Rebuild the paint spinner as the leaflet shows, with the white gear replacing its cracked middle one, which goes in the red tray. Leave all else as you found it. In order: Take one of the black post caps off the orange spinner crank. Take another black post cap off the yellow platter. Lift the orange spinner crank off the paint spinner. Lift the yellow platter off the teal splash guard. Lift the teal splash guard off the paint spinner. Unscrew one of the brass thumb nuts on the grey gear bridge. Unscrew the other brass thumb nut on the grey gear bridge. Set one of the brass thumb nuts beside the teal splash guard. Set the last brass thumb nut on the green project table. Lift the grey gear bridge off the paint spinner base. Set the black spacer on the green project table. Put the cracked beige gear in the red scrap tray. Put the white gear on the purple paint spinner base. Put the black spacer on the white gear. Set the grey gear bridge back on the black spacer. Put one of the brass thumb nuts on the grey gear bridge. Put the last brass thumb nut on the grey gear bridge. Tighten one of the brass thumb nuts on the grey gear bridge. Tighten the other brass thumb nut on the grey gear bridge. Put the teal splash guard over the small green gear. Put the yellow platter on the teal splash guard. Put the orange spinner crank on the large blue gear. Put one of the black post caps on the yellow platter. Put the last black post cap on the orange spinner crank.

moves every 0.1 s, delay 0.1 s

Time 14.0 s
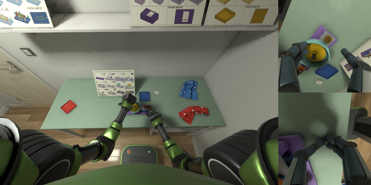C557 R527739331499600492501492400006t500489645i512514647m488511646e557651242 L475713358500600500442500582085t500552646i512449647m488449647e451650264 E500557

L527498500t500488500i500512500m500512500
Lt500488500i500512500m500512500
Lt500488500i500512500m500512500
Lt500488500i500512500m500512500
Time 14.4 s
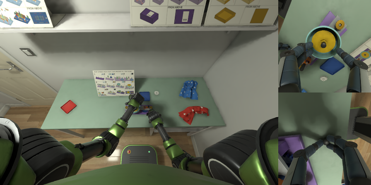C557 R527739330499600492501492400006t500489645i512514646m488511646e557651242 L487713358500600500443500582057t500538646i512463647m488463647e455649268 E500557

Lt500495499i500504499m500504499
Lt500481494i500514496m500514496
Lt500497500i500502500m500502500
Lt500483495i500513497m500513497
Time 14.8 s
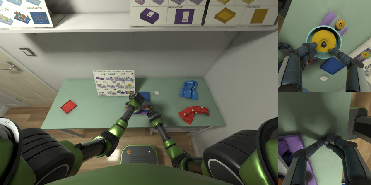C557 R527739330499600492501492400006t500489645i512514646m488511646e557651242 L487713358500600500443500582035t500526645i512474646m488474646e456649269 E500557

L499499498t500505503i500499502m500499502
Lt500491498i500507499m500507499
Lt500508503i500496502m500496502
hold
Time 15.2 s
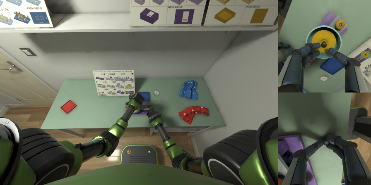C557 R527739330499600492501492400006t500489645i512514646m488511646e557651242 L487713358500600500443500582021t500519644i512480645m488480645e455649268 E500557

Li500495501m500495501
hold
hold
L501503500
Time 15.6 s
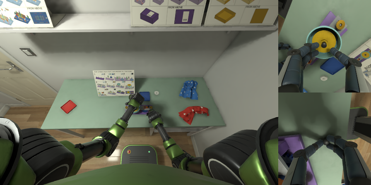C557 R527739330499600492501492400006t500489645i512514646m488511646e557651242 L487713358500600500443500582029t500524645i512477646m488477646e455649268 E500557

L502507501
L502514500
L502519500
L501519499
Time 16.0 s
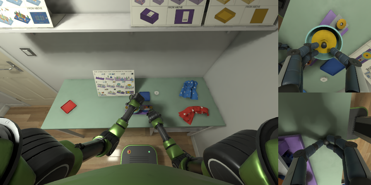C557 R527739330499600492501492400006t500489645i512514646m488511646e557651242 L488716359500600500443500582030t500524645i512477646m488477646e456649269 E500557

L500516499
hold
hold
L500501499
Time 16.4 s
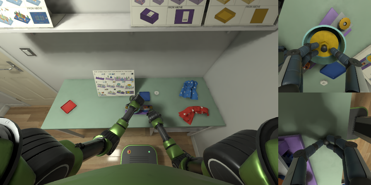C557 R527739330499600492501492400006t500489645i512514646m488511646e557651242 L488720358500600500443500582030t500524645i512477646m488477646e456648270 E500557

hold
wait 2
Rt500505498i500494498m500496498 Lt500495500i500504500m500504500
Rt500501500i500499500m500499500
Rt500499500i500501500m500502500 Lt500495500i500504500m500504500
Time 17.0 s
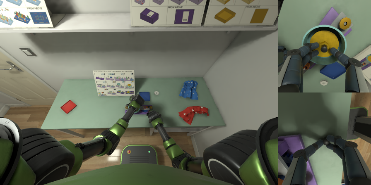C557 R527739330499600492501492400007t500488645i512514646m488511646e557651242 L488721358500600500443500582027t500522646i512478646m488478646e456648270 E500557

Rt500498500i500503500m500503500 Lt500495500i500504500m500504500
Rt500497500i500504500m500504500 Lt500495500i500504500m500504500
Rt500491500i500508500m500509500 Lt500495500i500504500m500504500
Rt500489500i500509500m500509501 Lt500495500i500504500m500504500
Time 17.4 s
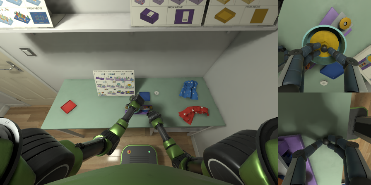C557 R527739330499600492501492400013t500485645i512518647m488515646e557651242 L488721358500600500443500582016t500516646i512483646m488483646e456648270 E500557

Rt500492500i500505500m500507500 Lt500500499i500504500m500504500
Ri500501500 Lt500501499i500505500m500504500
Lt500501500i500499500m500504500
Rm500501500 Li500499500m500505500
hold
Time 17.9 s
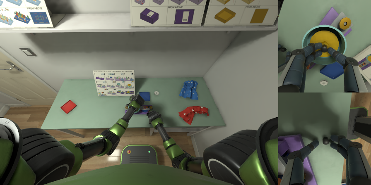C557 R527739330499600492501492400029t500476646i512523647m488522646e557651242 L488721358500600500443500582012t500516645i512486647m488488646e456648270 E500557

Lm500505500
Lm500505500
Lm500505500
Lt500495498i500504499m500502499
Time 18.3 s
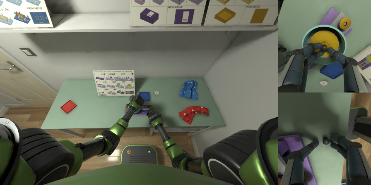C557 R527739330499600492501492400029t500476645i512523647m488523646e557651242 L488721358500600500443500582011t500516646i512484647m488492647e456648270 E500557

Rt500499500 Lt500492497i500506498m500503498
hold
R500495499 L499496499m500504498
R500487499 L499490499t500492497i500506498m500505497
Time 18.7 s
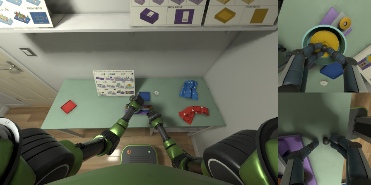C557 R527739330499600492501492400029t500476645i512523647m488523646e557651242 L488721358500600500443500582007t500514645i512486646m488493646e456648270 E500557

R500481499 L491483497t500491497i500507498m500506497
R501479500500501500500 L477478494t500490496i500508497m500507497
R507478506501503500500 L460481489t500492497m500505498
R517475516501506499500 L446489486
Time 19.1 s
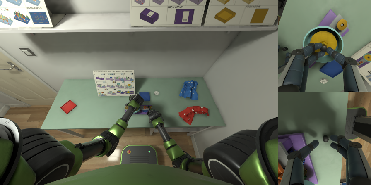C557 R527735330499600492500492400030t500476645i512523647m488523646e557651240 L485717358500600500442500582006t500513645i512485647m488494645e455649268 E500557

R527474528502509499500 L437499484i500509497m500504499
R535476536503511499500 L433508484500499500500
R540481540503513499500 L432515484
R543485542504514498500 L433518483
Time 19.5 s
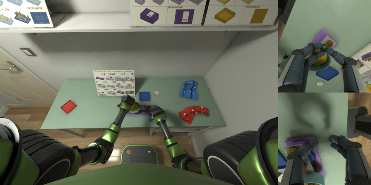C557 R535727338499600494492494400030t500476645i512523647m488523646e556652242 L467715354501600500442500582006t500513645i512485647m488494646e448651259 E500557

R544489543504514498500 L433520483
R545491544504514498500 L434520482501499501500t500492497i500510496m500505498
R537493537503512499500 L433520483t500493497i500509496m500504498
R524495523 L434521483t500492497i500510496m500505498
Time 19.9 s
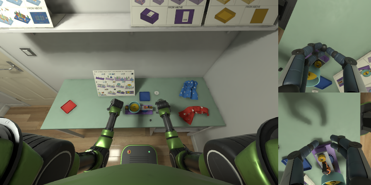C557 R548723352499600498477498403030t500476645i512523647m488523646e554652251 L446721349501600500442501581006t500513645i512485647m488494646e444652250 E500557

L433521483500499501500t500490496i500511496m500506497
L433521483t500489495i500512495m500507497
R501499500 L433520483
L434520483m500506497
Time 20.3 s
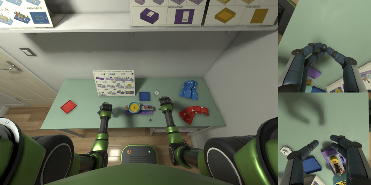C557 R554722358500600499471499404030t500476645i512523647m488523646e554651256 L425728344501600500441501581005t500512645i512486646m488495646e444652246 E500557

L445517486501499501500
L464511490
hold
Lt500492497m500499501
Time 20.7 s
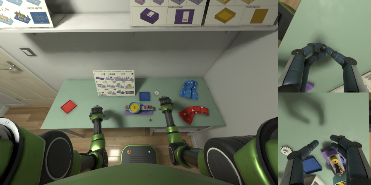C557 R554722358500600500471500404030t500476645i512523647m488523646e554651256 L407734340501600500440500580003t500511644i512485647m488498644e445652248 E500557

Lt500494498i500512495m500496502
L500499499
hold
L500503501497500499500i500512496m500498501
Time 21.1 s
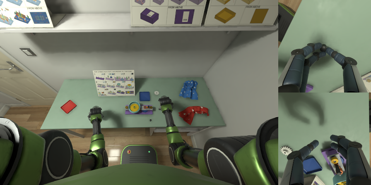C557 R554722358500600500471500404030t500476645i512523647m488523646e554651256 L405734339500600500440500580004t500512644i512485646m488497645e444652248 E500557

L500510503493500498500
L499514503491500498500
L500514502493500498500
L500510500
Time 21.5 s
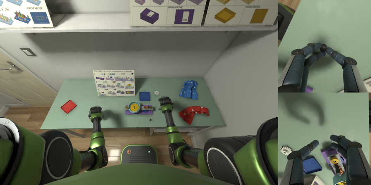C557 R554722358500600500471500404030t500476645i512523647m488523646e554651256 L405737340501600495440505580004t500512644i512485647m488497645e443652252 E500557

hold
hold
hold
hold
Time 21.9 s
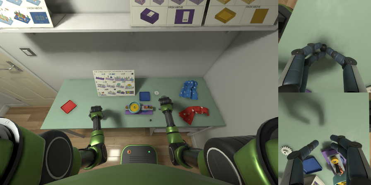C557 R554722358500600500471500404030t500476645i512523647m488523646e554651256 L405739340502600492440508580004t500512644i512485647m488497645e442651255 E500557

hold
R482490500501496500500t500496500i500505500m500505500
R463480500501492500500t500493500i500507500m500507500 Lt500493497i500513494
R447473499500489500500t500494500 Lt500491497i500514494m500499501
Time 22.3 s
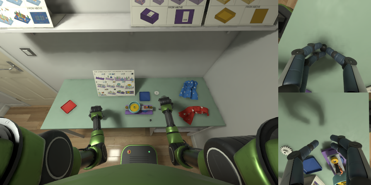C557 R553722358500600500471500404031t500475645i512523647m488523646e554651256 L405739340502600491440508580004t500512644i512485647m488497645e442651255 E500557

R440472499500487500500 Lt500490496i500515493
R437477500500486500500 Lt500492497i500513494m500498501
R435483500500486500500 Lt500491496i500514494m500499501
R435491500500486501500 Lt500490496i500515494
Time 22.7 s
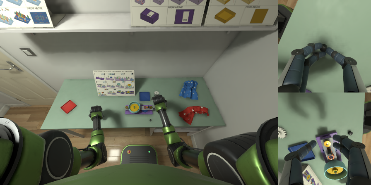C557 R536714358501600500484500401043t500469646i512530647m488530646e553651257 L405739340502600492440508580003t500512644i512485646m488497645e442651255 E500557

R439498499500487501500
R456501499500491501500
R475501499
hold
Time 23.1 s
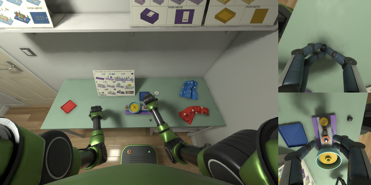C557 R517712358501600500498500400043t500469646i512530647m488530646e549651261 L405739340503600492440508580003t500512644i512485646m488497645e442651255 E500557

hold
hold
hold
R501509499
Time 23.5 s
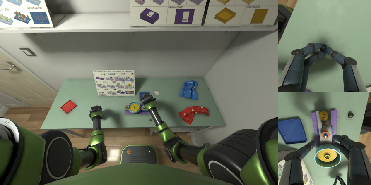C557 R514712358500600500500500400043t500469646i512530647m488530646e549651262 L405739340503600492440508580003t500512644i512485646m488497645e442651255 E500557

R501519499
R500527499
R500528499500499500500
R500524499
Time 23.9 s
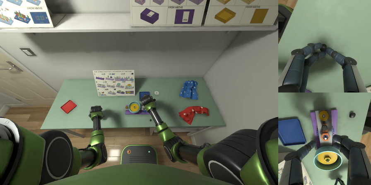C557 R514717358500600500500500400043t500469646i512530647m488530646e549650262 L405739340503600492440508580003t500512644i512485646m488497645e442651255 E500557

R500519499
hold
hold
hold
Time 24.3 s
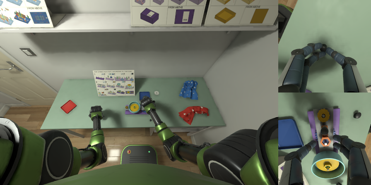C557 R514724358500600500501500400043t500469646i512530647m488530646e548650263 L405739340503600492440508580003t500512644i512485646m488497645e442651255 E500557

R501500499
R501500499
hold
Rt500504500i500495500m500496500 Lt500493497i500512495
Rt500505500m500495500 Lt500498499i500504498
Rt500505500i500495500 Lt500501500i500499500m500499500
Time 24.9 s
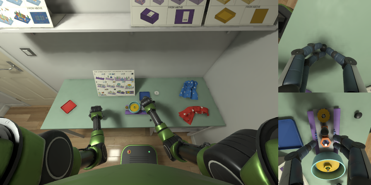C557 R514724358500600500501500400043t500470646i512529647m488529646e548650263 L405739340503600492440508580003t500512644i512485646m488497645e442651255 E500557

Rt500505500i500495500m500496500 Lt500502500i500498500m500497500
Rt500505500i500495500m500496500 Lt500503500i500497500m500496500
Rt500505500i500495500m500496500 Lt500504500i500496500m500494501
Rt500505500i500495500m500496500 Lt500510501i500490500m500479502
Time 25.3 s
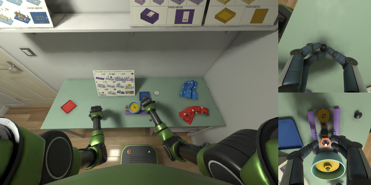C557 R514724358500600500501500400030t500476645i512523647m488524646e548650263 L405739340503600491440508580007t500514644i512483646m488497644e442651255 E500557

Rt500505500i500495500m500496500 Lt500508501i500492500
Rt500505500i500494500m500496500 Lt500508501i500497500m500486501
Rt500499500i500499500m500496501 Lt500506501i500501500
Rt500499499m500496500 Lt500506500
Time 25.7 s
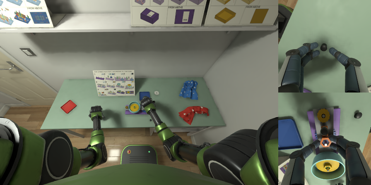C557 R514724358500600500501500400022t500480646i512519647m488520646e548650263 L405739340502600492440508580028t500521645i512475646m488478646e442651255 E500557

Rt500504499i500496499m500499500
Rt500509498i500493498m500498499 Lt500504500
Rt500511497i500492497m500496498 Lt500503501
R500499499i500492497m500495498 L500498500
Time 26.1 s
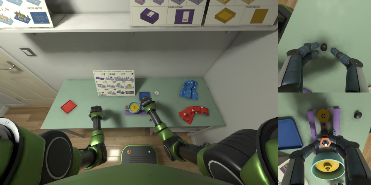C557 R514724358500600500501500400021t500481646i512519647m488518647e548650263 L405739340502600492440508580031t500525645i512477646m488477646e442651255 E500557

R500495499t500508497i500491497 L500486500500498500500
R500489499 L500473499501496501500t500501501
R500482499 L500466499502490502500t500498500
R501477499 L501467498503485502500t500497500
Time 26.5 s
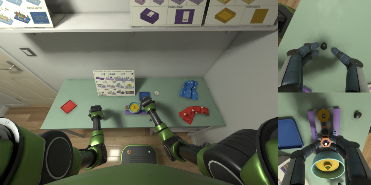C557 R514723358500600500501500400020t500482645i512519647m488518647e548650263 L405736340502600492439508579033t500527646i512477646m488477646e443651253 E500557

R503477498 L501472499504480502500
R507480496500501500500 L501476499504478502500
R521486490500503500500 L500479500505477502500
R537492484500505500500 L500481499504479502500
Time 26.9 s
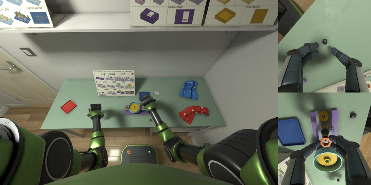C557 R515716358500600500501500400020t500482645i512519647m488518647e549651262 L405727340501600496425504566031t500525646i512477646m488477646e444652250 E500557

R550499479500506500500 L500487499503484502500
R556506476500507500500
R557513475500507500500
R556520475500506500500
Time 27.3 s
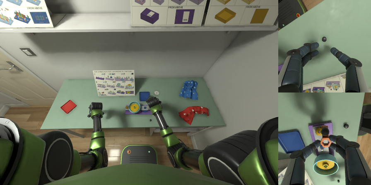C557 R528715353500600500495500400020t500482645i512519647m488518647e553652253 L405722340500600500414500551030t500525646i512477646m488477646e444652249 E500557

R553528477500506500500
R550535478500506499500
R547540479500506499500 L500499499
R542540481500505499500
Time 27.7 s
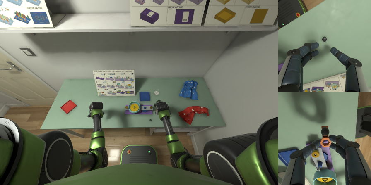C557 R545723346499600500488500401020t500482645i512519647m488518647e555652244 L405722340500600500413500550030t500525646i512477646m488477646e444652250 E500557

R530530486t500509497i500490497m500493497
Rt500510497
R507506496t500511496i500489496m500492497
Rt500507498i500491498m500495499
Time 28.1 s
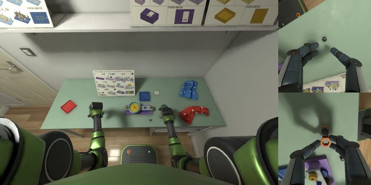C557 R556734341500600500484500401019t500482645i512519647m488518646e555651241 L405722340500600500413500550030t500525646i512477646m488477646e444652249 E500557

hold
hold
Ri500491497m500494498
hold
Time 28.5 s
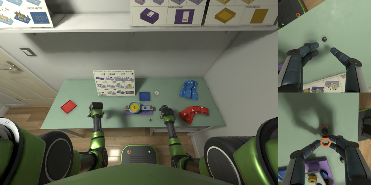C557 R556734341500600500483500401020t500482645i512519648m488518646e555651241 L405722340500600500413500550030t500525646i512477646m488477646e444652249 E500557

hold
L501500499
hold
hold
hold
